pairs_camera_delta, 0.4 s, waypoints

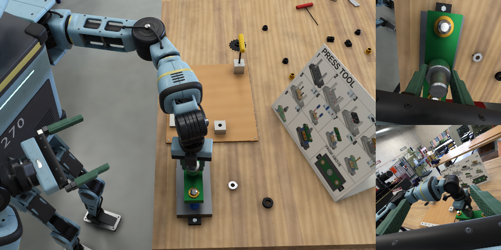R -205 39 771, 83 -41 38, 51 84 -20, 110. L 15 122 1095, 4 58 81, 99 6 -8, 41. Base. Camera 1102, -3 -57 -82

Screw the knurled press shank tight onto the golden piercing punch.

R: position x=-1 y=+0 z=-1 rotation rx=+0.1 ry=+0.0 rz=+0.2 | L: position x=+0 y=+1 z=+1 rotation rx=+2.1 ry=+28.6 rz=+40.1 grip=-10 | base forward=+0 left=+0 turn_left=+0.0
